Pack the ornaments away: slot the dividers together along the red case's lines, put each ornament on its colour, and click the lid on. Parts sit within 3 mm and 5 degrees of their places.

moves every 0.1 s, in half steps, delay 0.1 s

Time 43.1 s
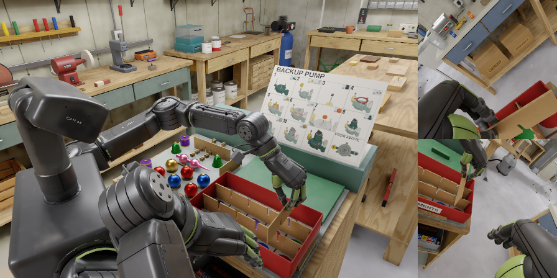C529 R499600328501600500587500549096t515488623i521606624m504606625r487607622l472604602e503587254 L548626393511599499423509563000t515460624i524447626m506447625r490458556l478458551e465586455

L498504500498498500500
L500512500496496502500
L498516502
L496518502
L494514498
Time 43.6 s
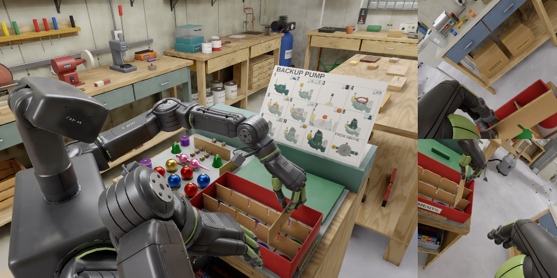C529 R499600328501600500587500549096t515488623i521606624m504606625r487607622l472604602e502587254 L549629393510599497422509561000t515460624i524447626m506447625r490458556l478458551e465588456

L492506494
L494500496498500500500
L496502500494500502500t501484494i498509496m500508496r500499500
L500508504492500506500
L502514506492500508500
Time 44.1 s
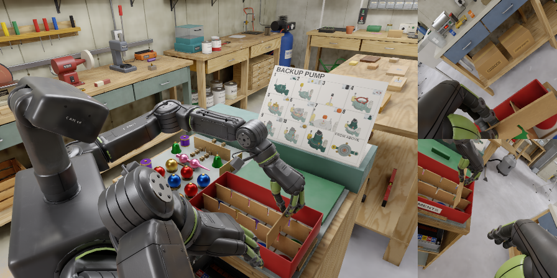C529 R499600328501600500587500549096t515488623i521606624m504606625r487607622l472604602e502587254 L548631393509599494422510561000t514460624i524447625m507447625r490458556l478458551e465590456

L500522504
L500526502498500502500
L498524502
L498522502
L498522502
